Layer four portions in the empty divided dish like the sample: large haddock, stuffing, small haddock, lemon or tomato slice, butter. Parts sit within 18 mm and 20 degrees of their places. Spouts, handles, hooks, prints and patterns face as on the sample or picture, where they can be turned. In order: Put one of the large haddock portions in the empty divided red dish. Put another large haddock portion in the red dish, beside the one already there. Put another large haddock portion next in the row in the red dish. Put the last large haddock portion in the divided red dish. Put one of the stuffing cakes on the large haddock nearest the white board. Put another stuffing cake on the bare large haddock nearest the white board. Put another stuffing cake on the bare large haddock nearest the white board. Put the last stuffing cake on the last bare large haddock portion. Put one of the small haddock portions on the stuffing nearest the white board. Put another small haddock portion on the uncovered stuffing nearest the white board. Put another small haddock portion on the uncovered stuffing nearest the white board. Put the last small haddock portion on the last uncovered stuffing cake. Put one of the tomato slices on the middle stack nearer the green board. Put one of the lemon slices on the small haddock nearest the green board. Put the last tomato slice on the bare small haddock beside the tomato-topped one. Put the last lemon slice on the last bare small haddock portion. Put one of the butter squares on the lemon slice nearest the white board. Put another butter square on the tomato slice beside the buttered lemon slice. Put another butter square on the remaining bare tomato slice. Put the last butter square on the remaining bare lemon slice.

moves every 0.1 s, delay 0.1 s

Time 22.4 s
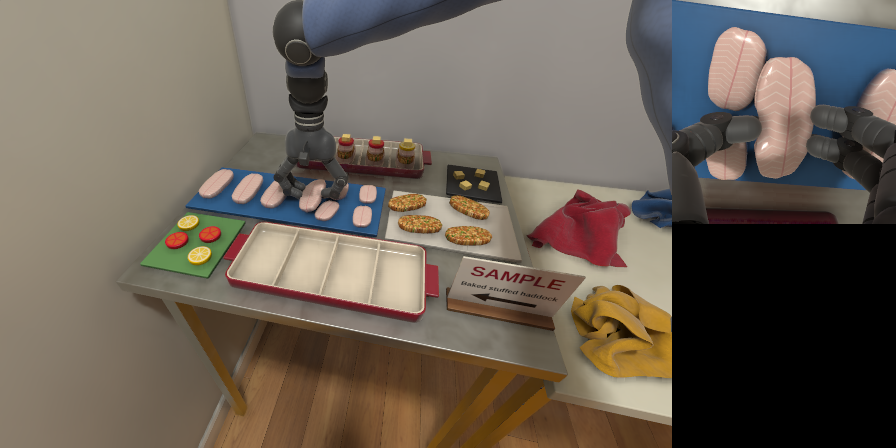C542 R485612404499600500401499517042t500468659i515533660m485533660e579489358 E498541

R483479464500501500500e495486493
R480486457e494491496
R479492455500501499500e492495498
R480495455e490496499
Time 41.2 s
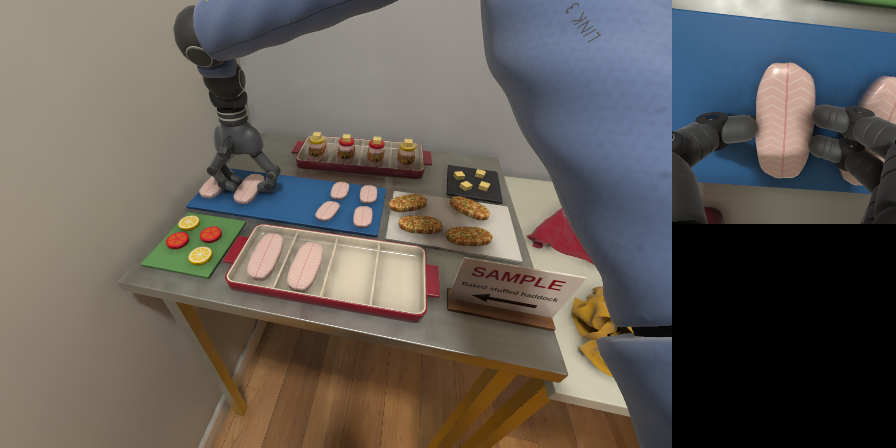C542 R444614412499600500402499518047t500465659i515534660m485534660e538494361 E498541

hold
hold
Rt500504500i500495500m500495500
hold
Rt500498500i500499500m500500501
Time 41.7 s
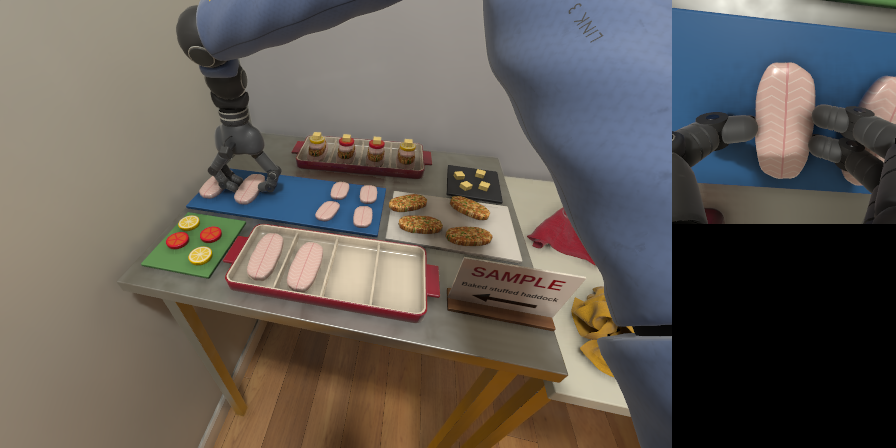C542 R445614413499600500402499518045t500465659i515533660m485534660e539494361 E498541

Rt500501499i500498499m500498499
Rt500505498i500496498m500496498
Rm500497498
Rt500506497i500496498m500496498
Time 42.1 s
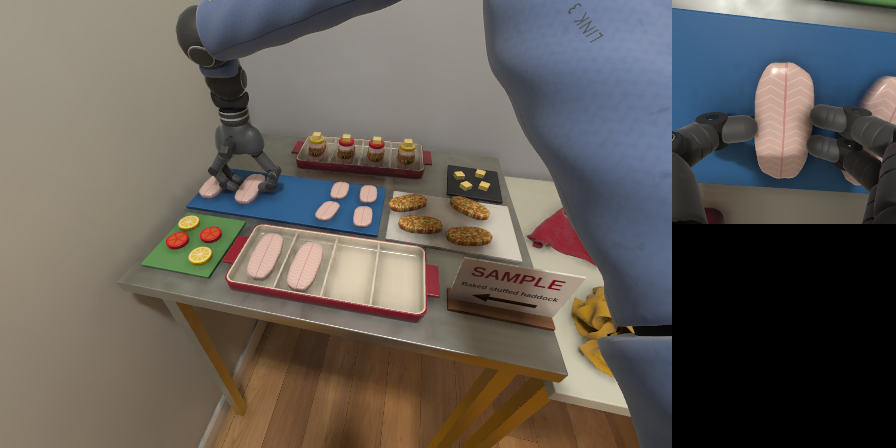C542 R445614413499600500402499518045t500465659i515532660m485532660e539494361 E498541

Ri500495498
Rt500507497m500495499
hold
hold
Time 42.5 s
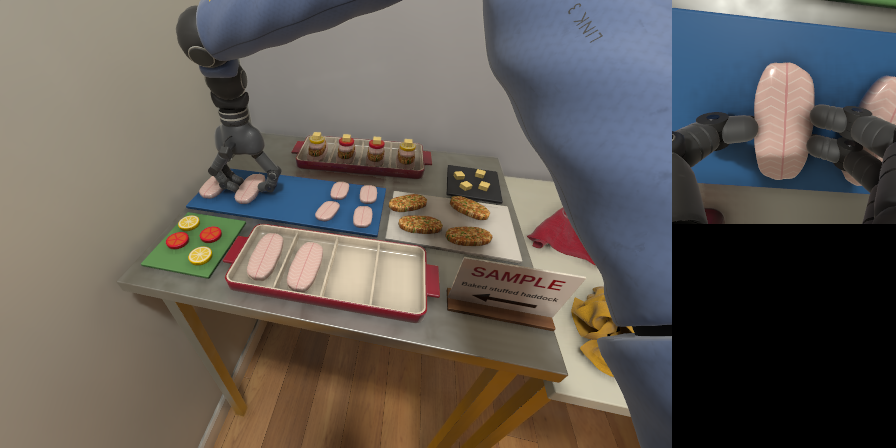C542 R445615413499600500402499518044t500465659i515532660m485532660e539494361 E498541

R499502499
R499505499t500506498
Rt500505498i500496499m500496499
R500504499
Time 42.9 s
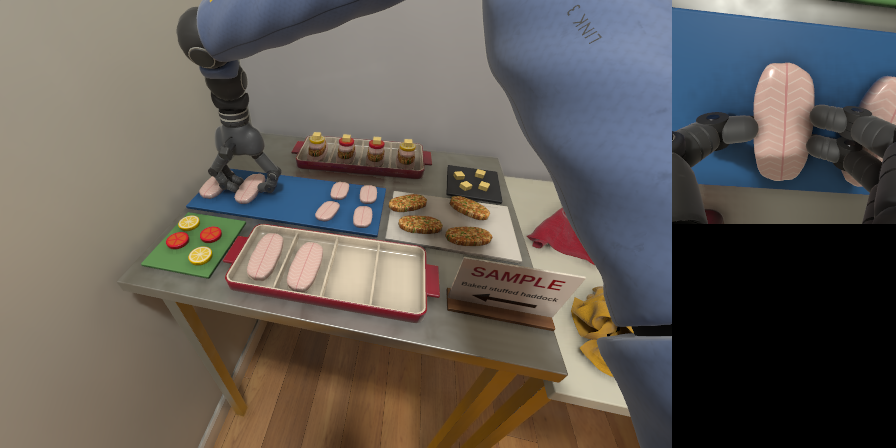C542 R444615413499600500402499518044t500465658i515532659m485532659e539494361 E498541

hold
hold
R500500499t500504499m500497500
R500495498
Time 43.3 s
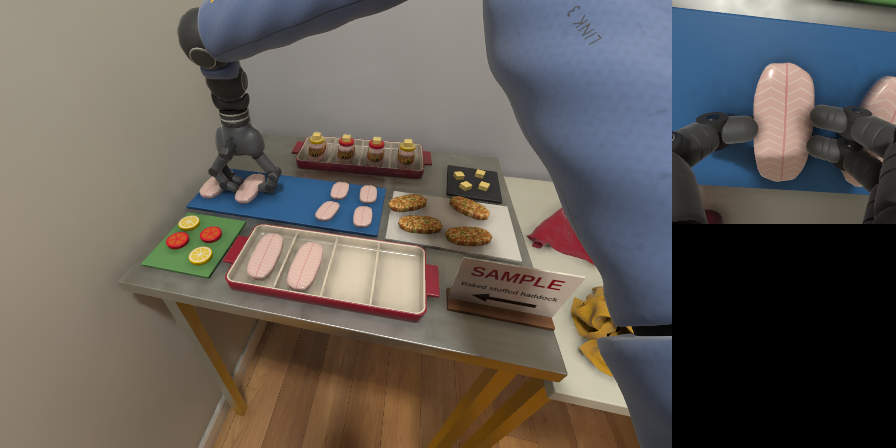C542 R445615413499600500402498518044t500465658i515532659m485532659e539495362 E498541

R504486494
R509477488t500505498e510484493
R520477475i500496499e525480493
R531483463e538483495
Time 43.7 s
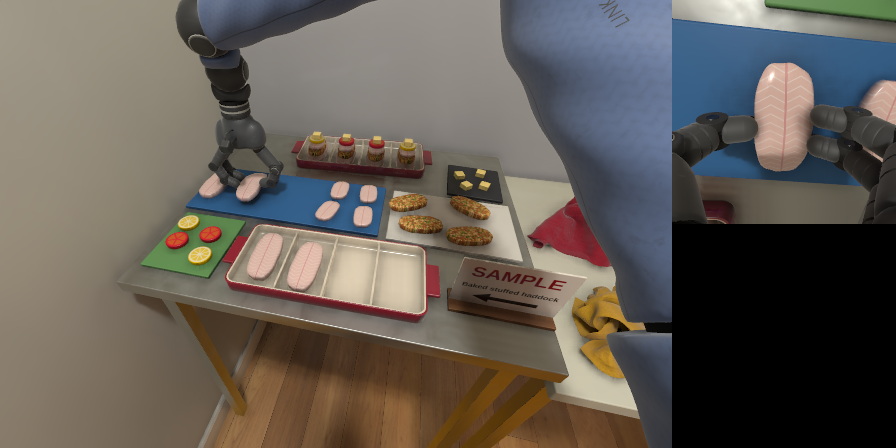C542 R448609409499600500402499518045t500465659i515532660m485533660e542490359 E498541

R537490459e545488496
R538495457e545492496
R537497457499501499500e543494495
R537498456e542494494
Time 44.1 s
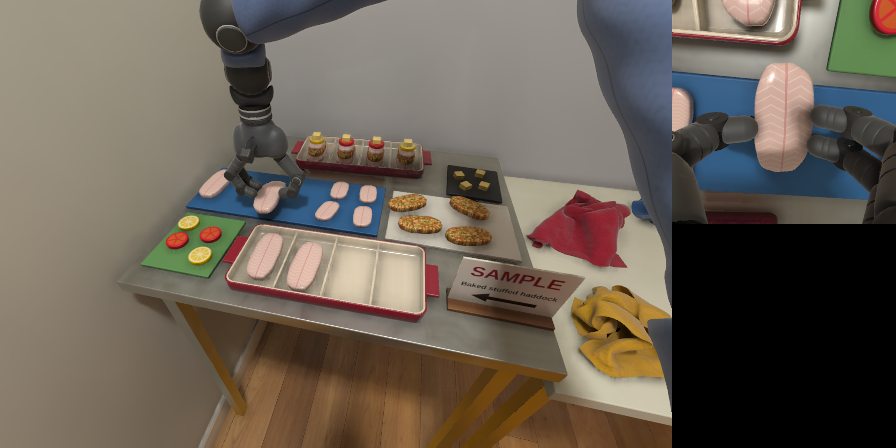C542 R463605392499600501402499518045t500465659i515532660m485533660e561484357 E498541

R537498456e541496493
R537498456e541496491
R537498457e540497490
R537498457e539497489
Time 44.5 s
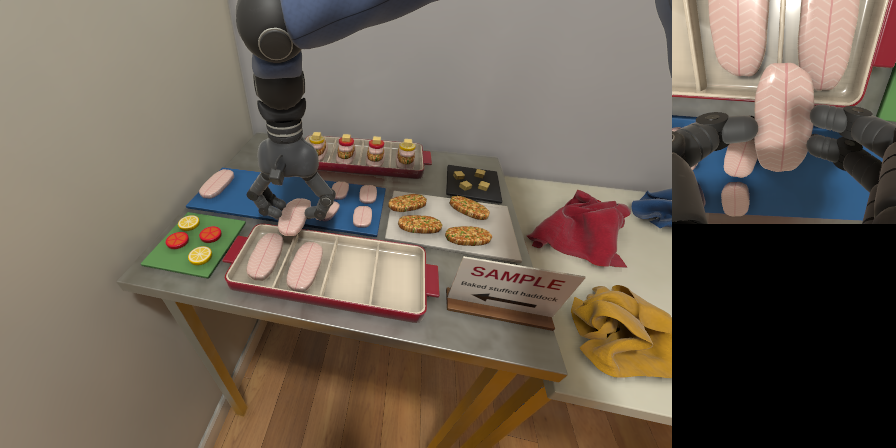C542 R479605374499600501402499519045t500465659i515532660m485533660e579480353 E498541

R537498457e539497488
R537499457e538499488
R536503458499501499500e535501489
R533507462e531505491
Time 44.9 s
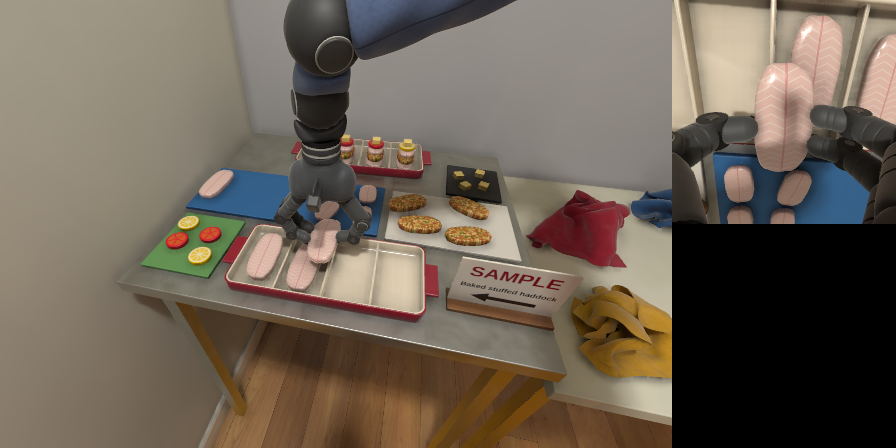C542 R496605356499600501402499519045t500465659i515532660m485533660e596478348 E498541

R524513471e522509496
R515516481e512511502
R507514490
R502509496
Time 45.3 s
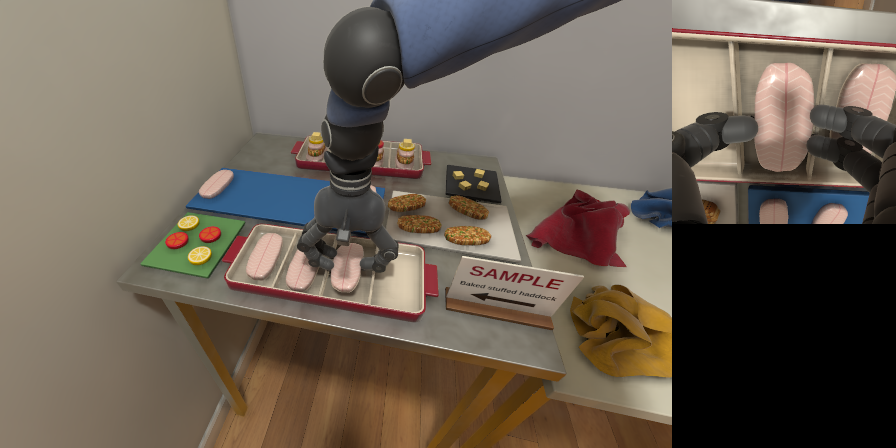C542 R505611346499600501402499520045t500465659i515532660m485533660e605481346 E498541

R499504499
R499500499
hold
hold
R499499499t500503499i500497499
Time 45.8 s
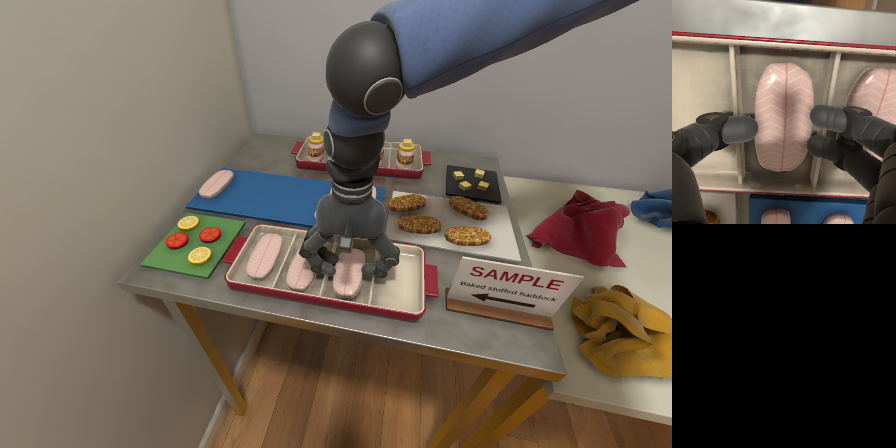C542 R506613345500600500402500520045t500465659i515532660m485533660e605482347 E498541

Rt500501500i500499500m500499500
Rt500499501i500501500m500501500
Rt500499502m500502500
Rt500499500i500503501m500503501
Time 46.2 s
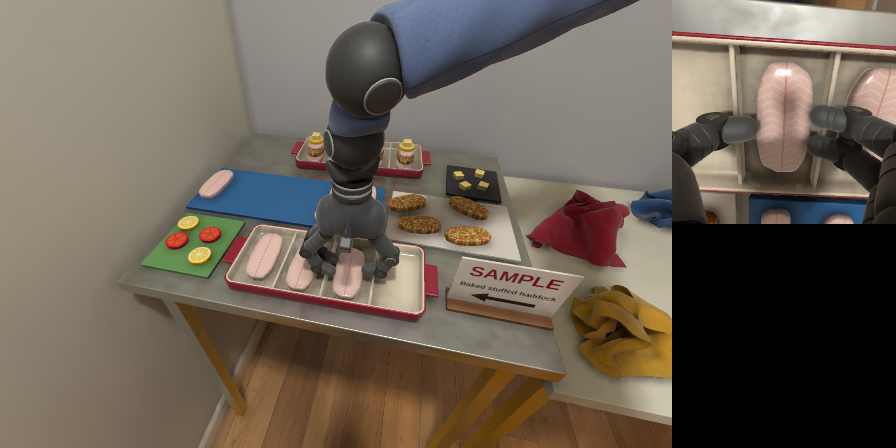C542 R506613345500600500402500520044t500465659i515532660m485532660e605482347 E498541

Ri500503501
hold
R499498499t500498503i500505506m500504506
R499493500t500493512i500508515m500508515
R497486501t500482517i500520516m500520516
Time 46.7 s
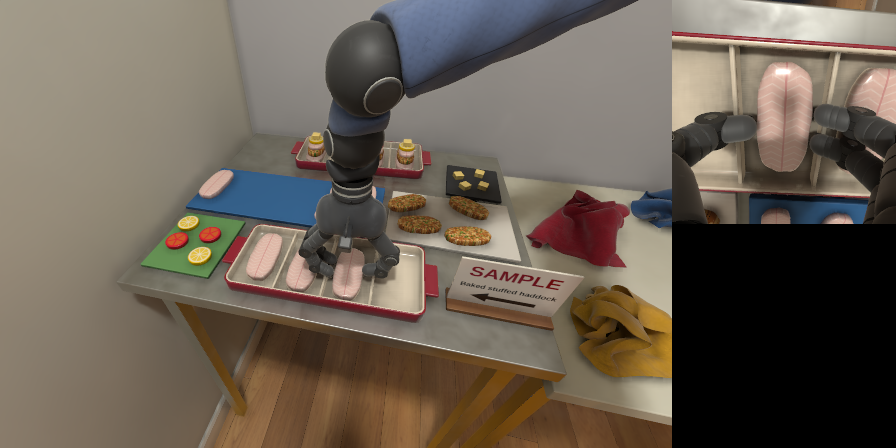C542 R506612345500600500402500520051t500463661i515536664m485536664e605482347 E498541

R490482508t500473513i500532512m500532512
R481481516t500468505i500538503m500538503e485490498
R470484526t500480500i500525499m500525499
R464488532500501499500t500491499i500506498m500506498
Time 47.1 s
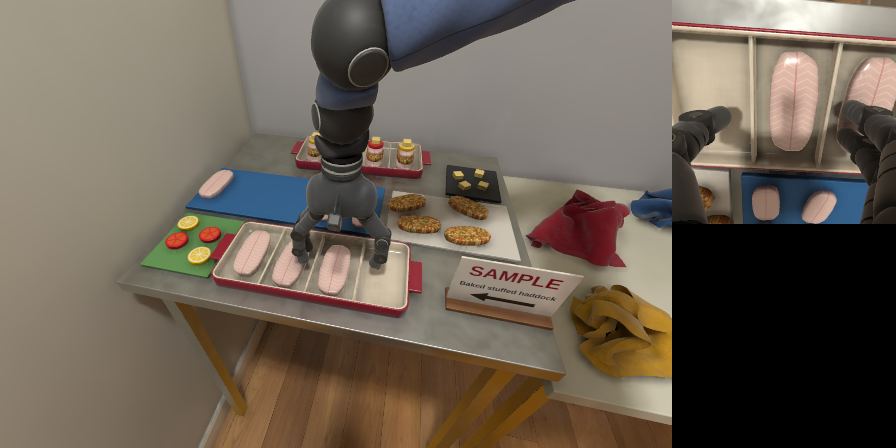C542 R500605350500600500402500520120t500431677i515573679m485573679e603478345 E498541

R462493534t500499500i500496500m500496500
R462495535i500495500m500495500e465502512
R462497535e465502511
R462497534e464503510
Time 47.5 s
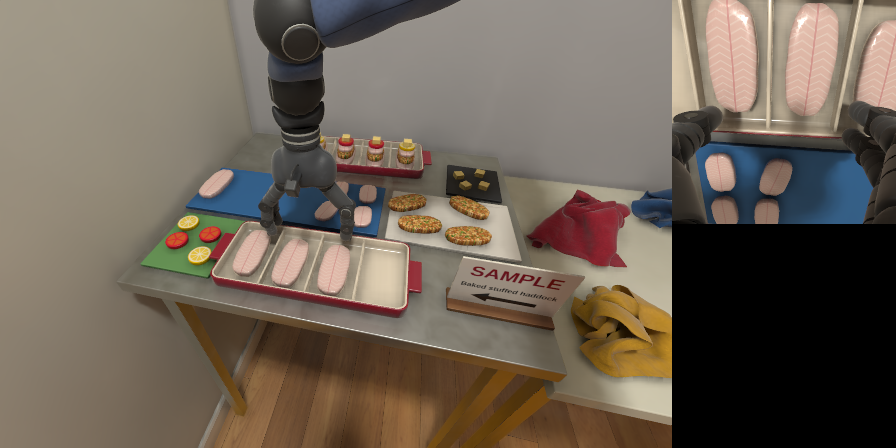C542 R485602365501600499402501521123t500427677i515573678m485573678e588478350 E498541

R462497535501501501500e463505510
R462496535e463505509
R462496535
R462497535
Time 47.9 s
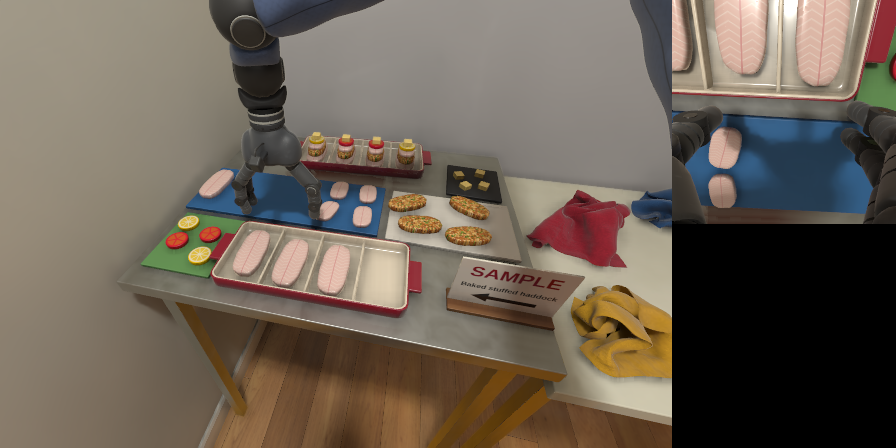C542 R468601381500600499402501522123t500427677i515572678m485572678e571479353 E498541

R462497535
R462497535501501500500e455507504
R461497535
R461497535
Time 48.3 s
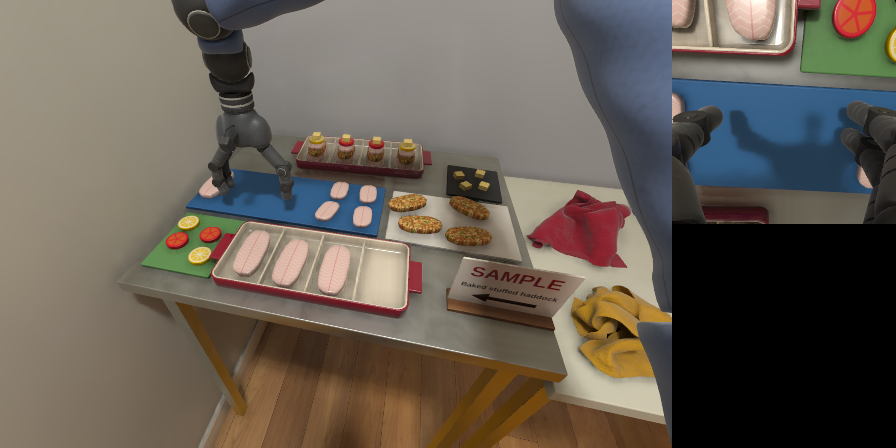C542 R452601396501600499403501522123t500427677i515572678m485572678e553482356 E498541

R462498535
R463500534
R467502530e454515498
R473505524502501500500e461515498
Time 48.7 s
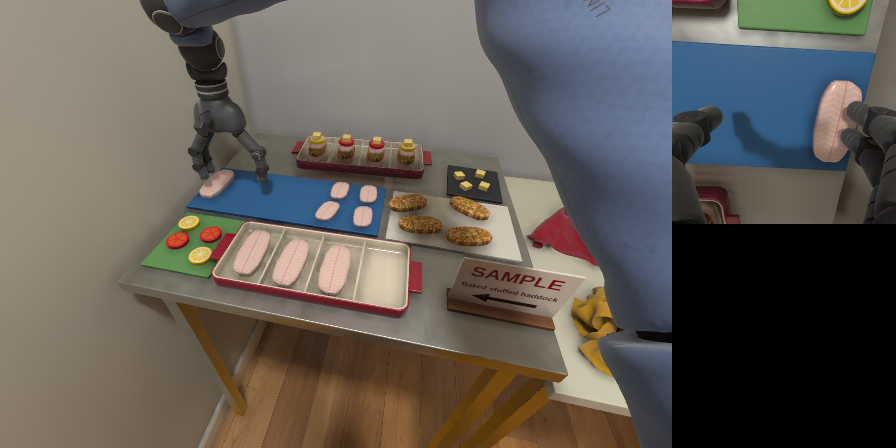C542 R436600411500600499403501522123t500427677i515572678m485572678e532487356 E498541

R483509515e476515501
R492511507e489513503
R498507502
hold
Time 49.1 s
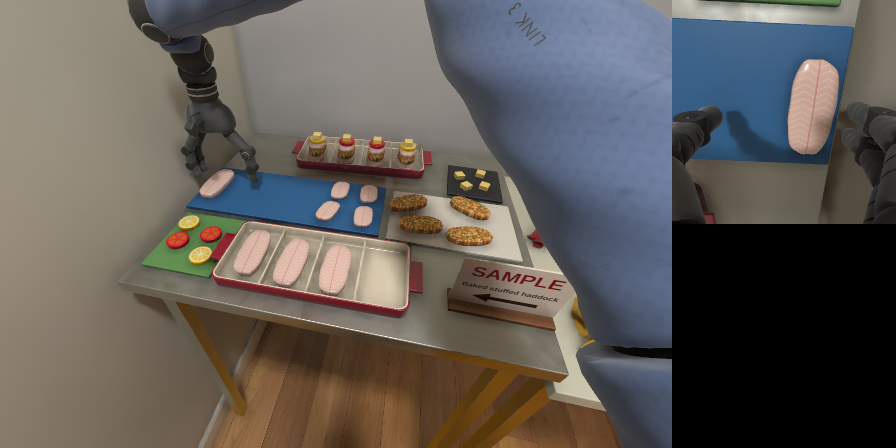C542 R430604417501600500403501523123t500427677i515572678m485572678e521492355 E498541

hold
R499506500
R499513501
R499514501500501501500
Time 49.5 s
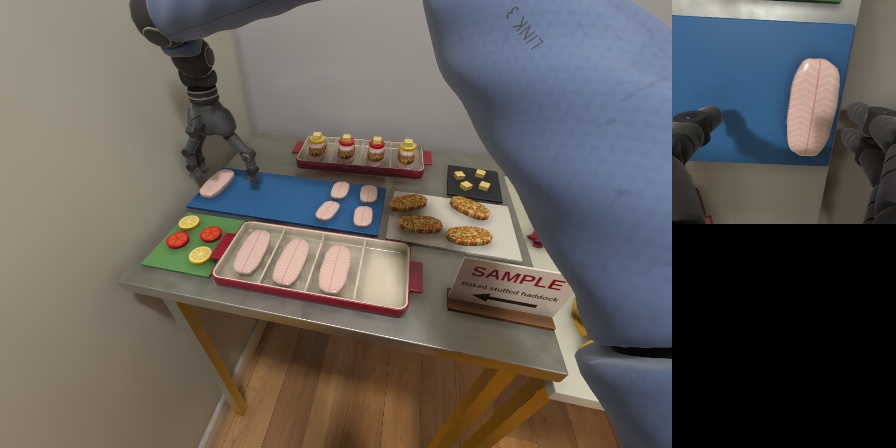C542 R430607418500600500403500523123t500427677i515572678m485572678e520493356 E498541

R499510500
R500504499501501501500
R500500498
hold
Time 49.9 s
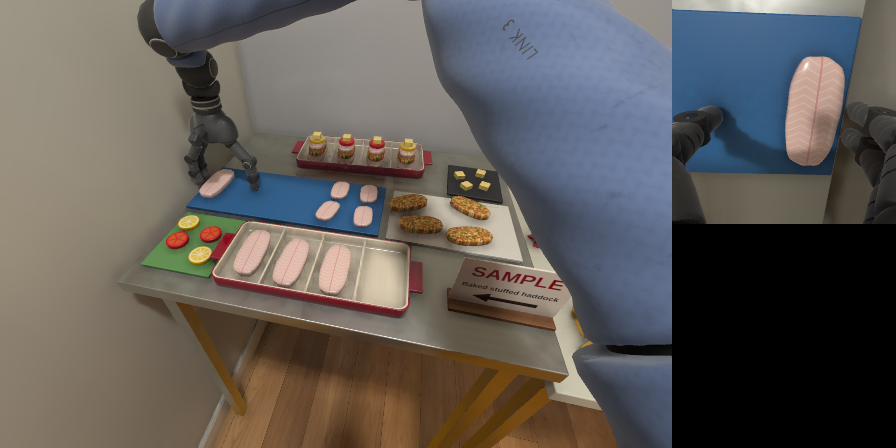C542 R430610418499600501403499525123t500427677i515572678m485572678e522496358 E498541

hold
R501499499t500502500i500496500m500495500
Rt500509500i500488500m500488500
R501499498t500510500i500488500m500488500
R501499498t500509500i500488500m500488500
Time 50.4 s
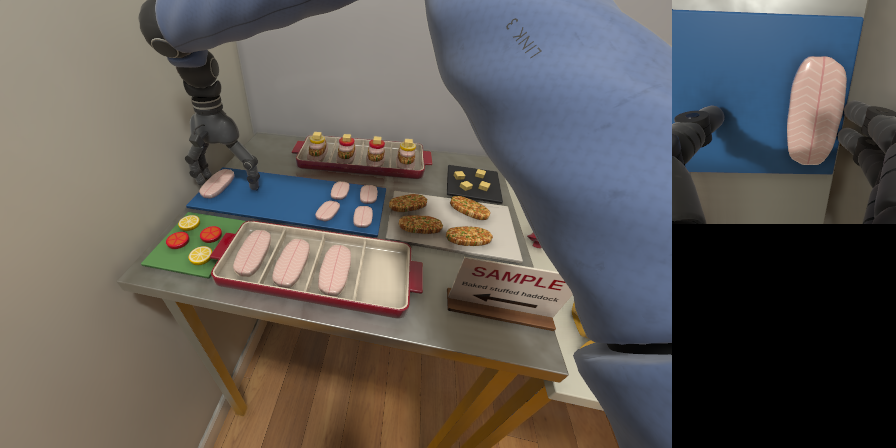C542 R430610418499600501403499525114t500430677i515567678m485567678e522496358 E498541

R502499498t500506500i500488500m500488500
Rt500505500i500489500m500489500
R501499499t500506500i500495500m500495500
R501499499t500508500i500496500m500496500
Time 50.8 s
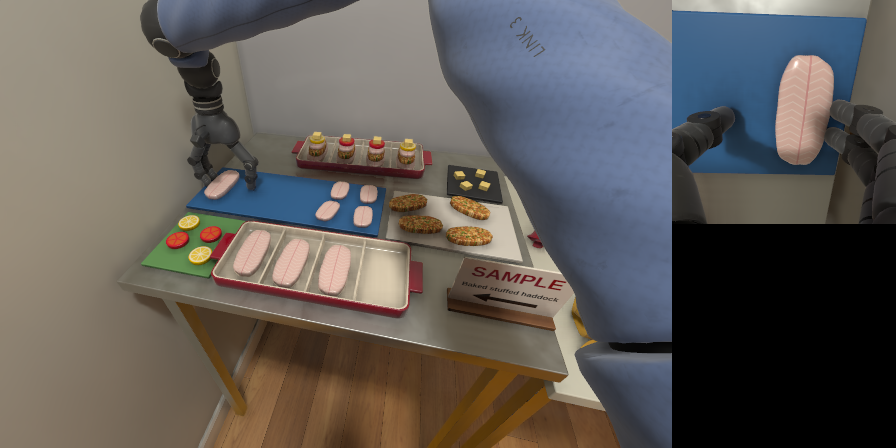C542 R431611417499600501403499525090t500440677i515553678m485552678e523496358 E498541

R502499498t500503500i500499500m500499500
Rt500498500i500497500m500497500
R501499498t500499500i500496500m500496500
R501499499t500501500i500495500m500495500
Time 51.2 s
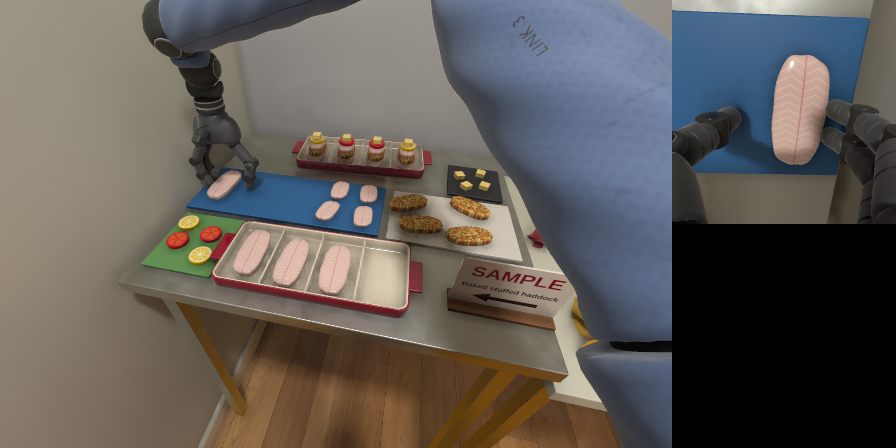C542 R431611417499600501403499525083t500444677i515550678m485550678e524496358 E498541

R502499499t500506500i500494500m500494500
R502499498t500505500i500496500m500497500
R502498498t500504500i500495498m500495497
Ri500504500m500504500
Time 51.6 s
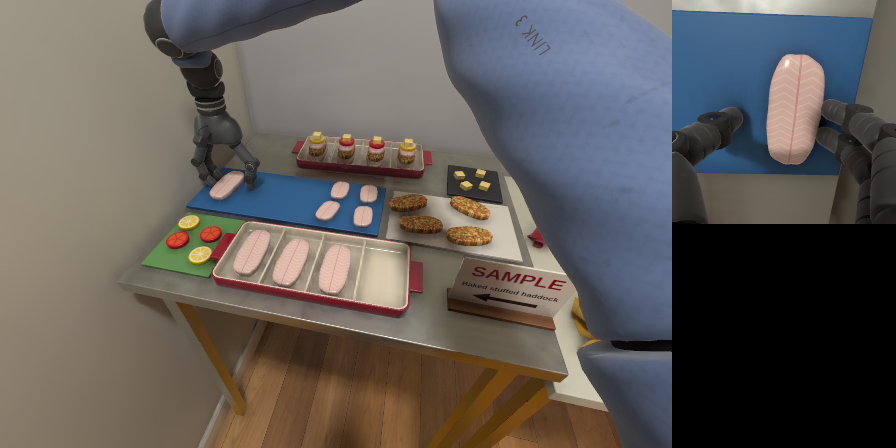C542 R432611417499600501403499525074t500448677i515545678m485544678e525495359 E498541

R501499499
R501499498i500505501
hold
hold
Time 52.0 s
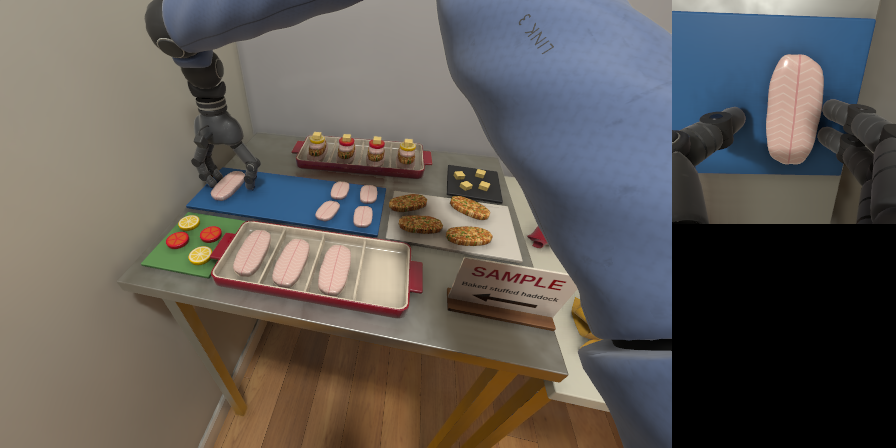C542 R433611417499600501403499525076t500449677i515548678m485548678e526495359 E498541

hold
R496497501t500508493i500492490m500492490
R493496501t500512487i500488484m500488484
R492496501t500513483i500488484m500489484
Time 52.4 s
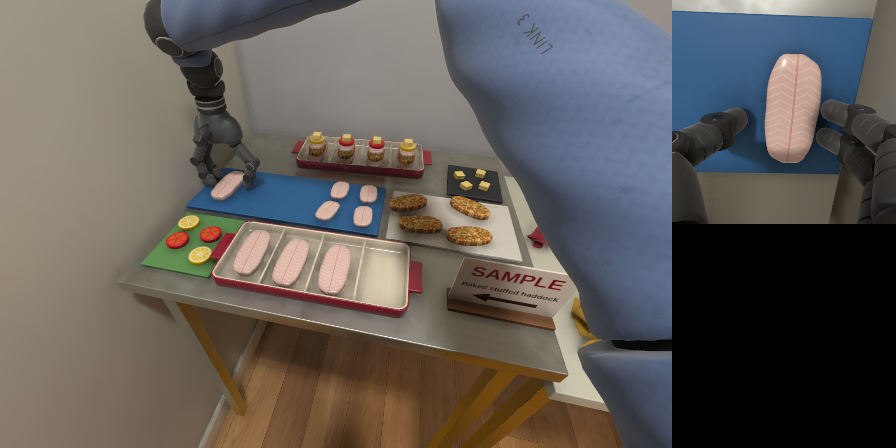C542 R432610417499600501403499525065t500455673i515542673m485542672e525495358 E498541

R494498500t500508495i500500501m500500501
R496499500t500501502i500500503m500500503
Rt500497502i500498496m500498496
Rt500499496i500497493m500497493
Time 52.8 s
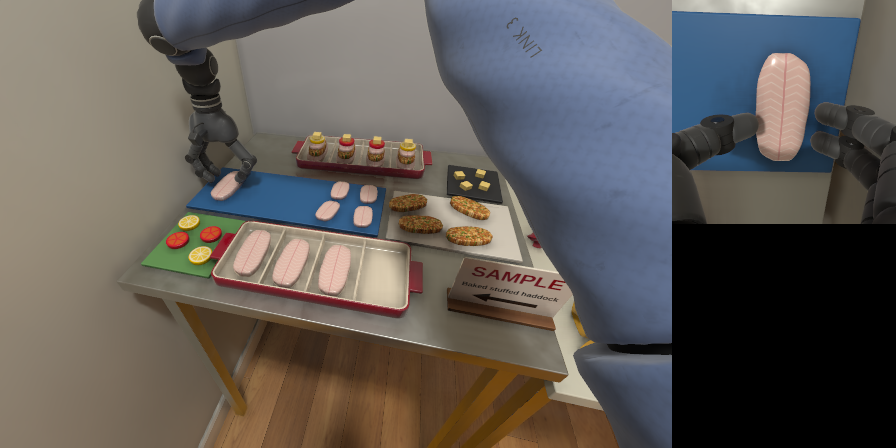C542 R430610418499600501403499525050t500464665i515537667m485537667e522496358 E498541

Ri500502500m500502500
Rt500503497i500500501m500500501
Rt500500498i500499498m500499498
Rt500499502i500499499m500499499
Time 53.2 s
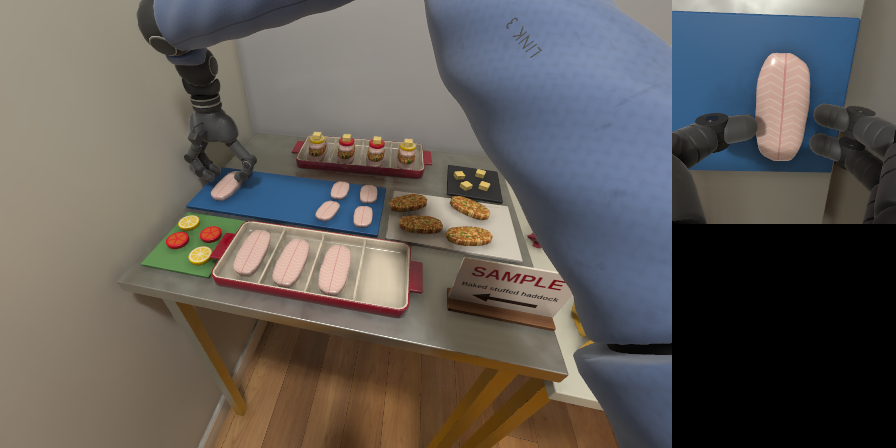C542 R430610418499600501403499525048t500465660i515535663m485535663e522496358 E498541

Rt500501501i500498499m500498499
Rt500501498i500500499m500500499
Rt500501498i500500499m500499499
Rt500502499i500498499m500498499
Rt500500499i500500499m500501500
R500500499m500501500
R501504501t500499500i500501500m500501500
R502509503499501499500
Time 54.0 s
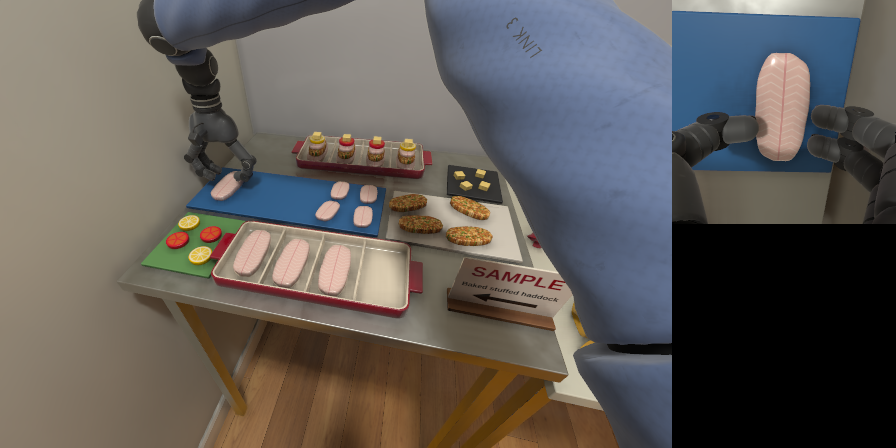C542 R430610418499600501403499525045t500465658i515533660m485534660e522496358 E498541

R502510502e494508502
R501509500500501500500
R503503498
R505500497
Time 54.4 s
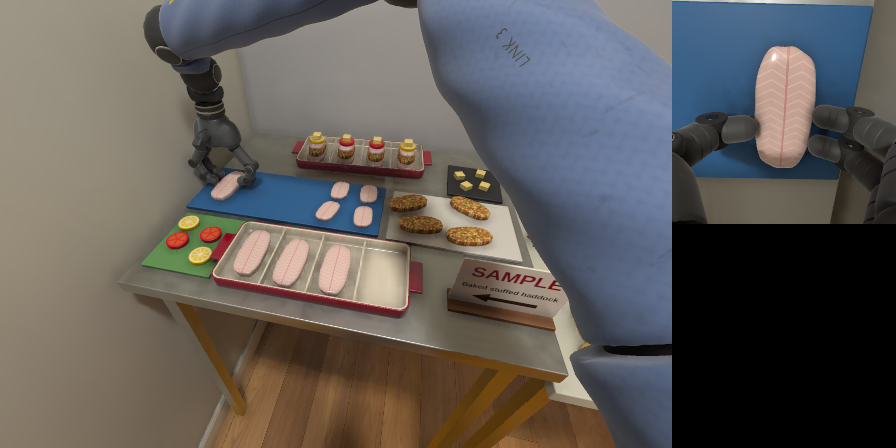C542 R431614419500600500403500526046t500465659i515534660m485534660e521498359 E498541

hold
hold
hold
Rt500504500i500495500m500495500
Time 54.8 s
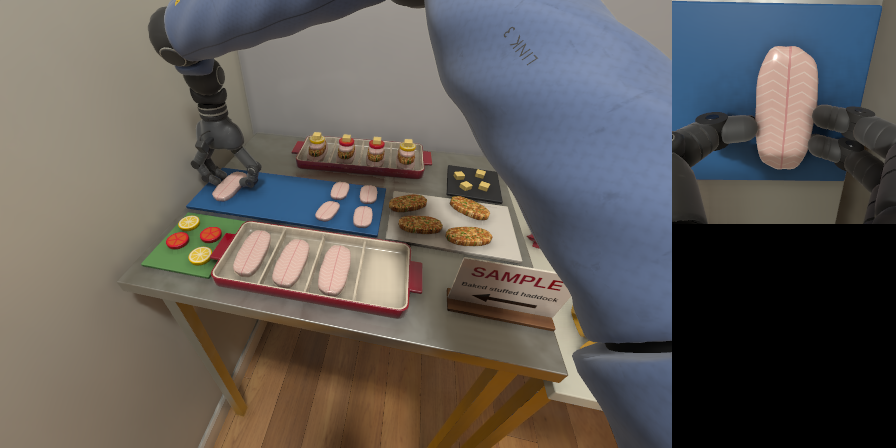C542 R432614418499600500403499526047t500465659i515534660m485534660e523498359 E498541

R500499499
Rt500499500i500499500m500499500
Rt500501499i500498499m500498499
Rt500505498i500496498m500496498
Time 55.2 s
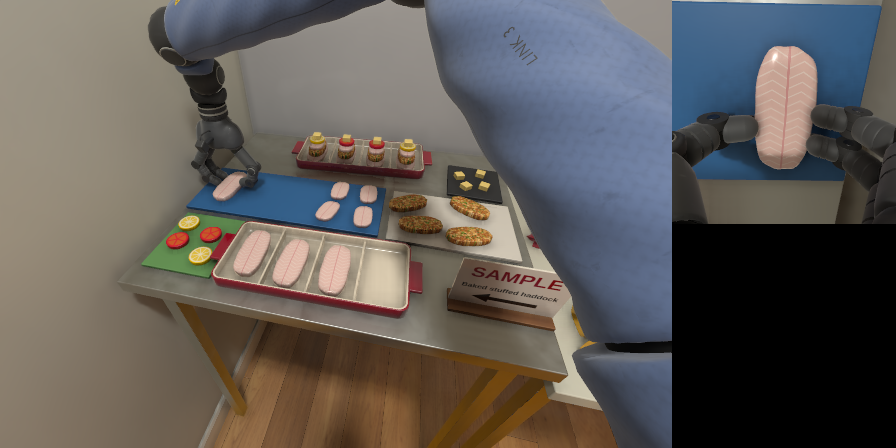C542 R432614419500600500403500526045t500465659i515533661m485532661e523498359 E498541

Rt500507498i500494498m500495498
hold
Rt500508497m500495498
hold
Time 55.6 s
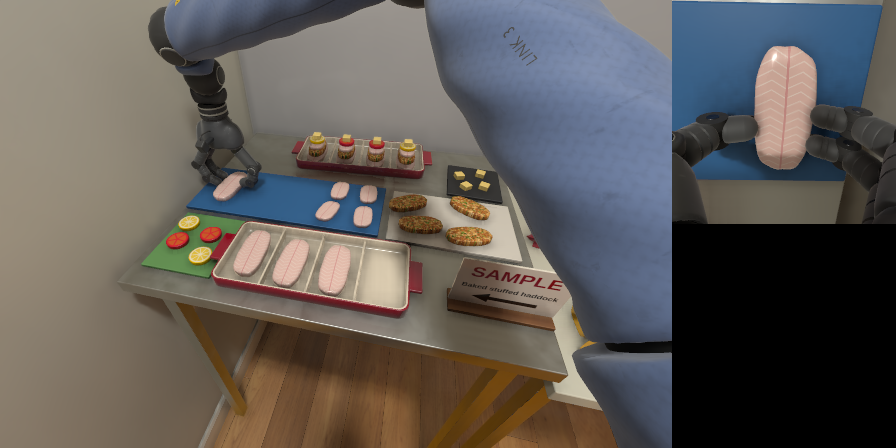C542 R432614419500600500403500526044t500465659i515532660m485532660e523498359 E498541

hold
R499502499t500506497
R500505499i500495498
R500505499t500505498m500496499
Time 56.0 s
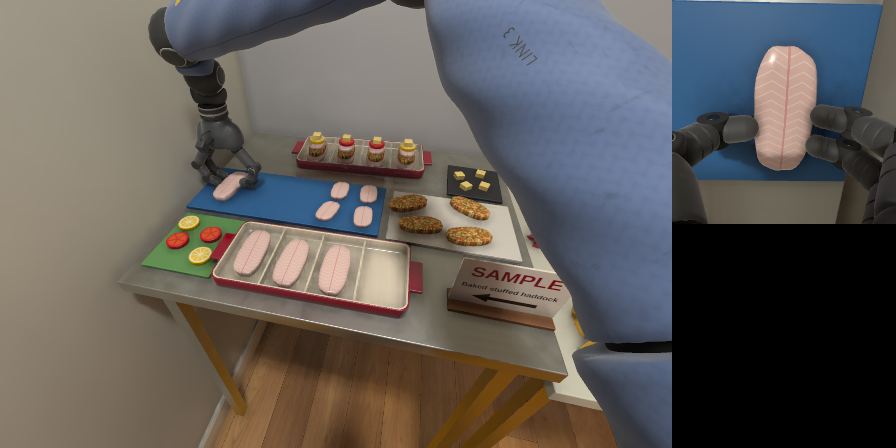C542 R432615419499600500403499526044t500465659i515532660m485531660e523498359 E498541

Ri500496499
R500504499500500500500m500497500
hold
R500503499
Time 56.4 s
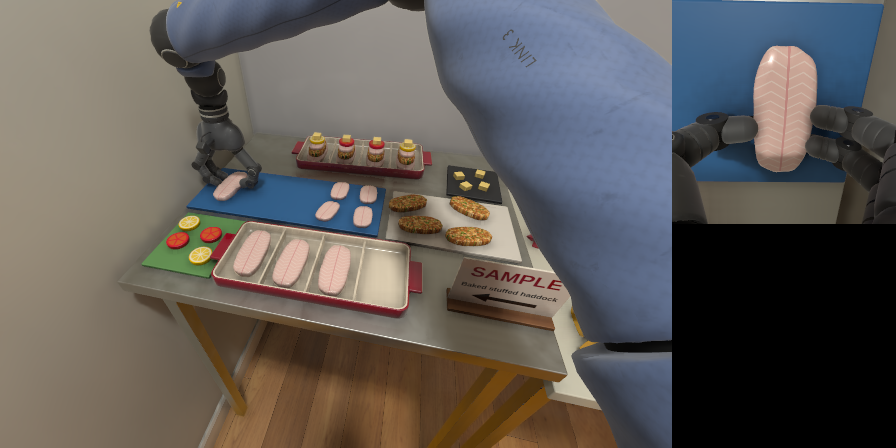C542 R432615419499600500403499526044t500465658i515532659m485531659e524499360 E498541

R499500499t500504499
R500495498
R504486495
R511477489t500505498
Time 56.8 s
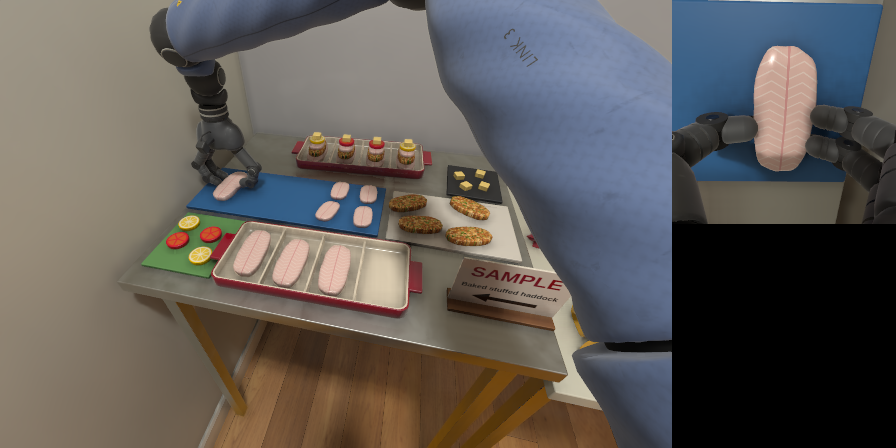C542 R432615419499600500403499526044t500465659i515532660m485531660e524498360 E498541

R525477479500499500500e530479497
R537483469e545479498
R542489465e551484500
R543494464e551488500
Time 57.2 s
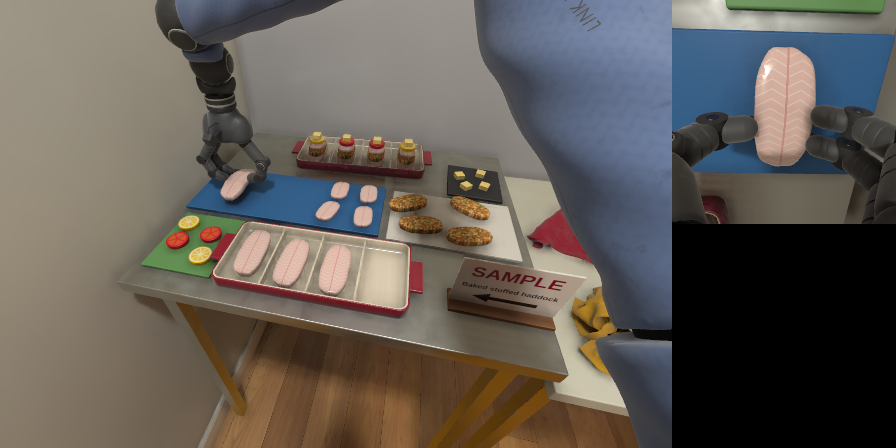C542 R442607411499600501403499525044t500465659i515532660m485532660e537489358 E498541

R543497463499499499500e549491499
R543498463e548493497
R543498463499499499500e547493495
R542497463e547494493
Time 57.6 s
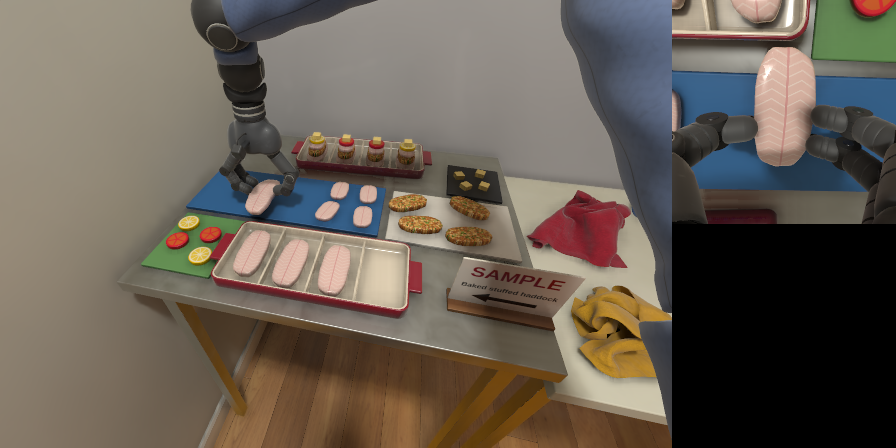C542 R460605395499600501403499524044t500465659i515532660m485532660e560484357 E498541

R542498463e546495492
R543498463499499499500e545496491
R543497463e545496489
R542498463e544497487
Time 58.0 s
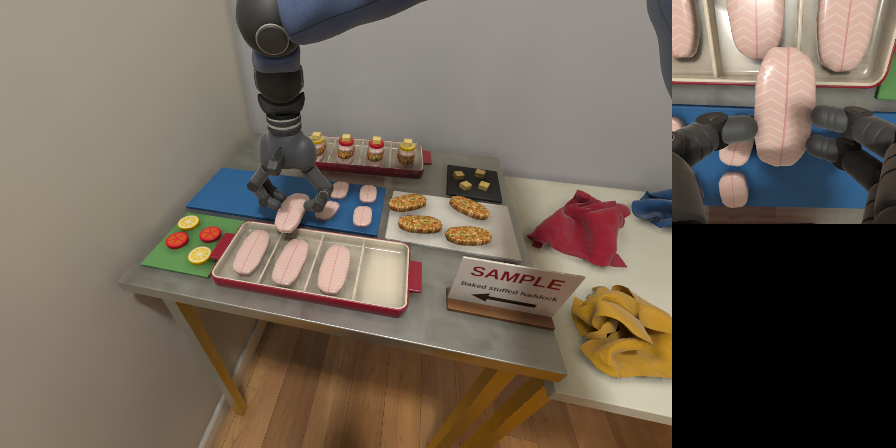C542 R479604380499600501403499523044t500465659i515532660m485532660e580481353 E498541

R542498463e544498486
R542498464499499499500e544499485
R542498463e544499483
R542499463498499499500e544501482
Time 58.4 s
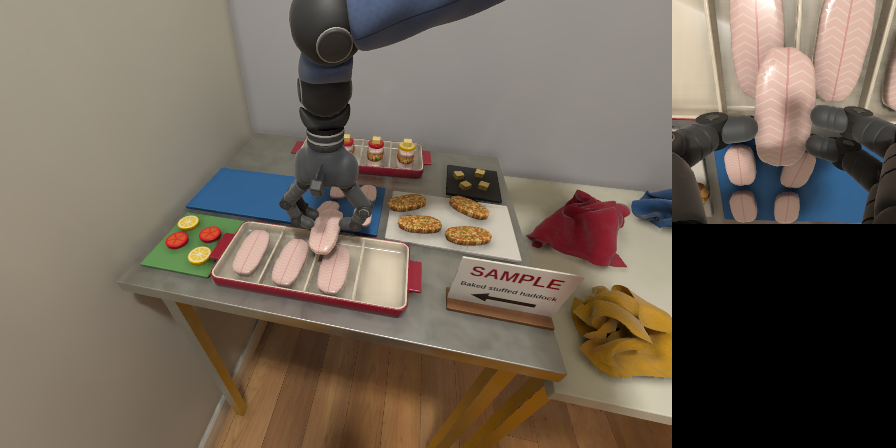C542 R497604365499600502403499522044t500465659i515532660m485532660e599479347 E498541

R541501465e543503482
R538506467499499499500e539506484
R528513475e527510492
R517517483e516512499
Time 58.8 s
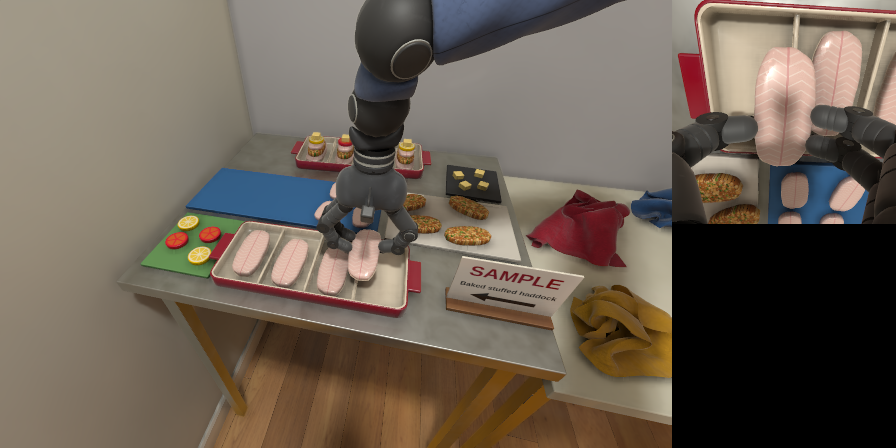C542 R515605351499600501402499521044t500465659i515532660m485532660e617479339 E498541

R507514492e507510503
R502509497e503507504
hold
hold
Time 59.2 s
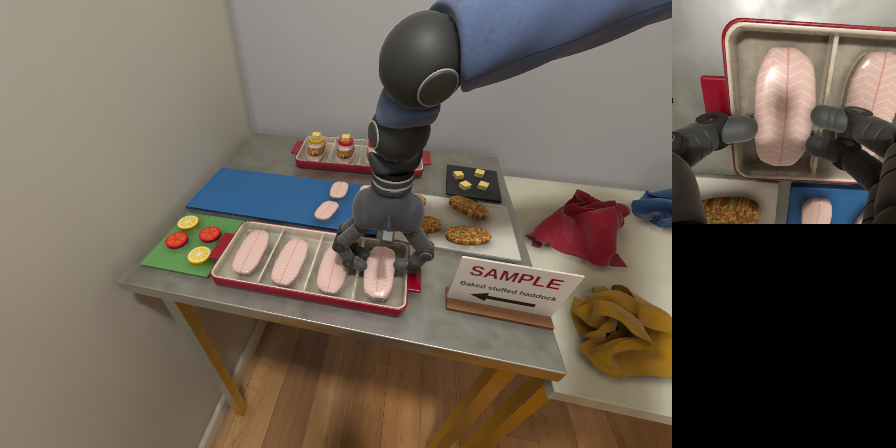C542 R520611346500600500402500521044t500465659i515532660m485532660e620483339 E498541

R499499499500499500500
hold
hold
Rt500504499i500497500m500497499
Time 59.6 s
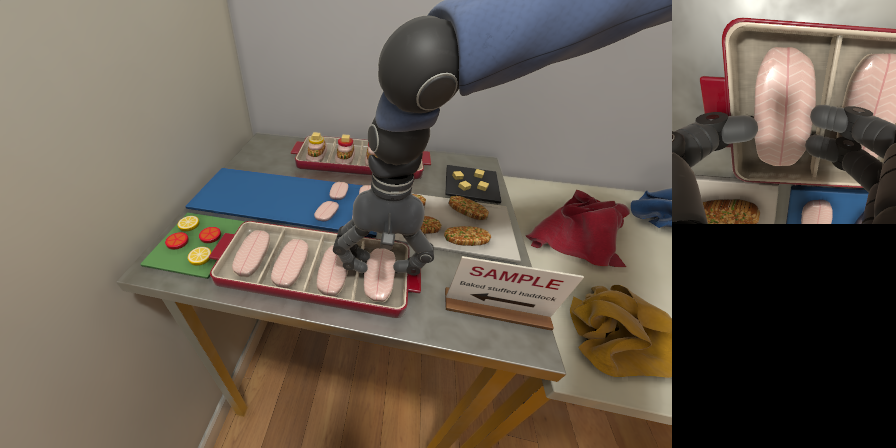C542 R520612346500600500402500520044t500465659i515532660m485532660e620483340 E498541

Rt500501500i500499500m500499500
Rt500499501i500501500m500501500
Rt500499502i500502500
Rt500499500i500503501m500504501
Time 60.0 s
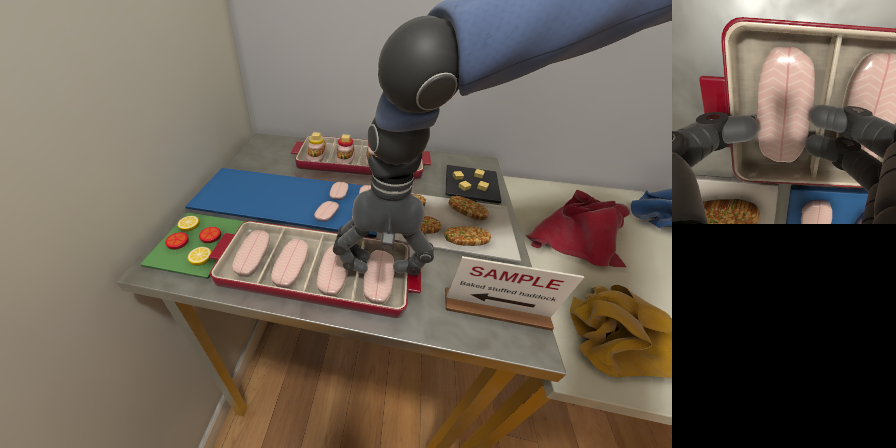C542 R520612346500600500402500520044t500465659i515532660m485532660e620483340 E498541

hold
hold
R499492499t500499500
R501485501
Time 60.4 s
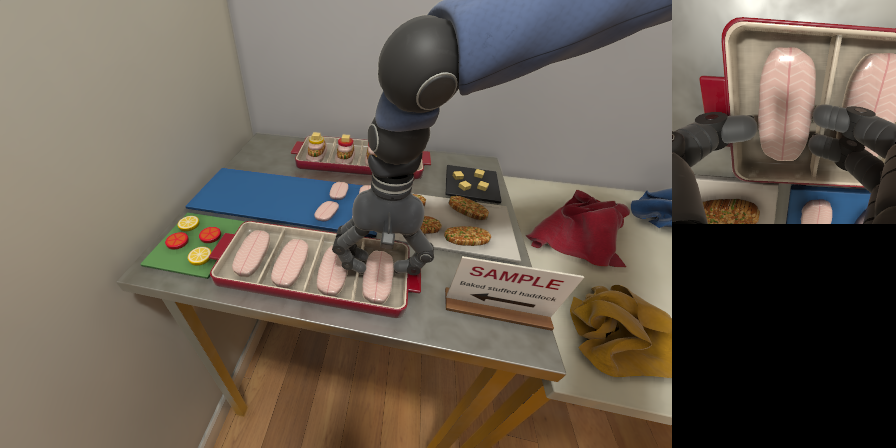C542 R520612346500600500402500520048t500464659i515535661m485535661e620483340 E498541

R510481507
R520481516
R530485525500496500500e531503480
R537492531500491500500e532506480
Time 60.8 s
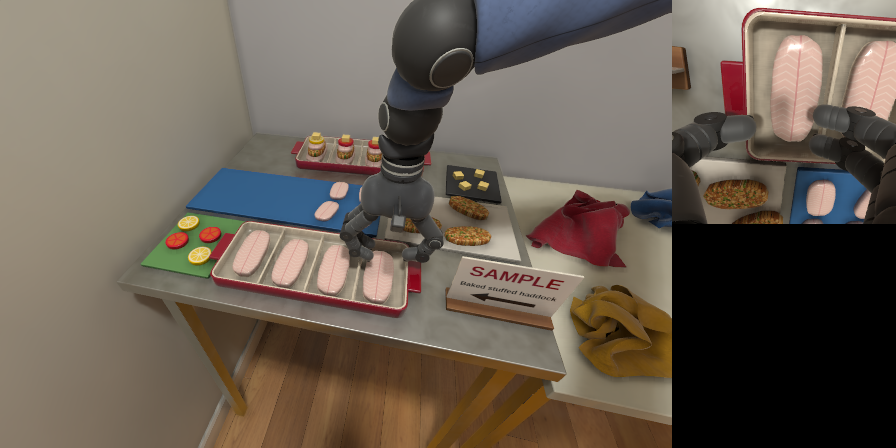C542 R525605350500600500402500520049t500463659i515535661m485535661e627481335 E498541

R541497534500486499500e530510483
R541499534500482499500e527511485
R540499534500479499500e524510486
R540499534501477499500e521509487
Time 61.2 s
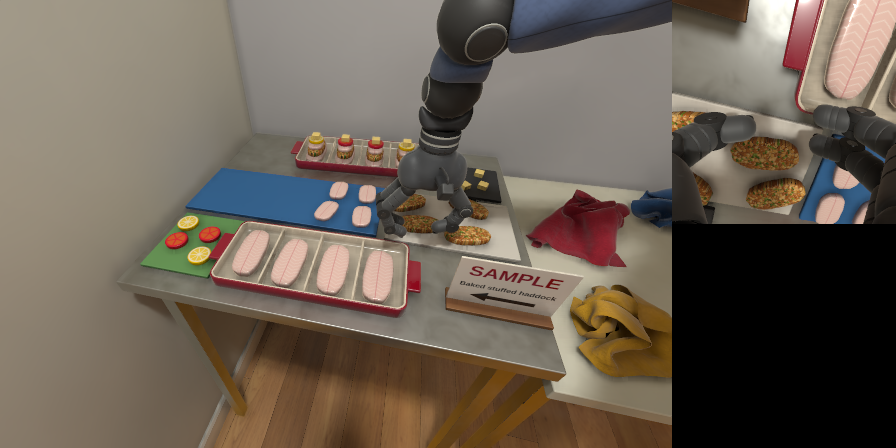C542 R542603365499600499400499500049t500463659i515535661m485535661e639485327 E498541

R540500534501476499500e519508488
R541500534501476499500e516507490
R541500534501476499500e514507492
R540501534501476499500e511507494
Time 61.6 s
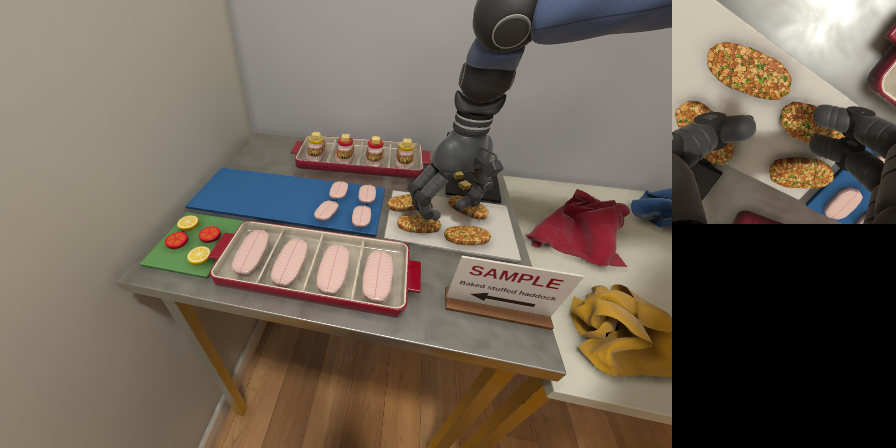C542 R559603380499600499406499466049t500463659i515535661m485535661e647488321 E498541

R534505529501478499500e507506497
R527508523501480499500e505506500
R517510515501484499500e503506502
R508510507501488499500e501506503
